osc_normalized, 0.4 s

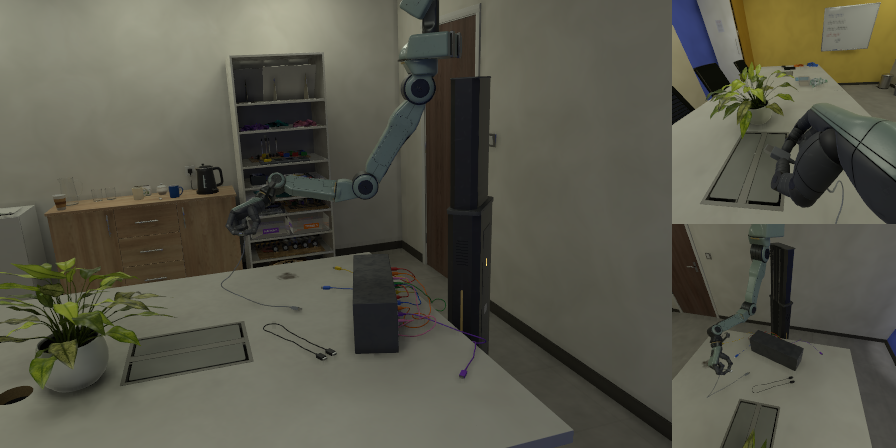R 606 449 1072, -28 57 -77, 86 51 6, 3, tips 23 39 128, 24 68 131, 8 54 76, -14 52 68. Base. Camera -530 1866 1574, 45 -85 -26, -89 -45 -5

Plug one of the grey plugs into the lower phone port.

[0.207, 0.090, 0.338, 0.177, 0.133, -0.354, 1.00, 0.000, -0.019, 0.007, 0.000, 0.013, 0.006, 0.000, 0.000, 0.000, -0.003, 0.004, -0.006, 0.000, 0.000, 0.000]
